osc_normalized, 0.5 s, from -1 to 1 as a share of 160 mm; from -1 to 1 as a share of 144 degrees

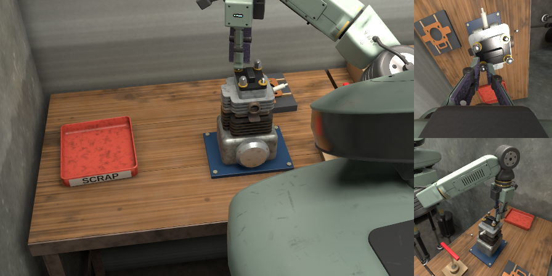R 748 -10 249, 0 0 -100, -91 41 0, 13. Base. Camera -133 288 846, 73 -19 -66, -26 -97 -2

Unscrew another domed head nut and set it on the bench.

[0.010, 0.003, 0.005, 0.000, 0.001, 0.410, 0.87, 0.000, 0.000, 0.000]
